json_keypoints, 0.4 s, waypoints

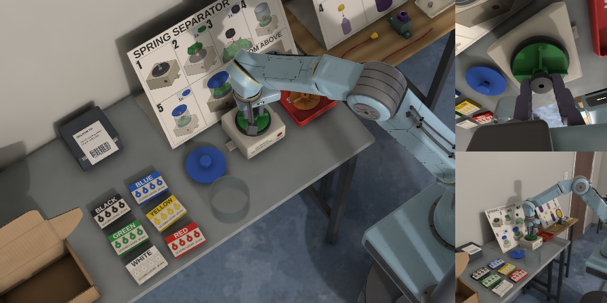R 558 293 887, 0 1 -100, -28 -96 -1, 26. Camera -221 815 2521, 39 -23 -89, -57 -82 -4
{"arm": {"points": [558.8, 291.8, 1006.6, 564.9, 315.2, 886.8, 551.9, 271.2, 886.4]}}

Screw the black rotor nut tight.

{"arm": {"points": [570.4, 280.7, 1005.5, 587.5, 288.5, 885.6, 553.3, 276.5, 885.4]}}
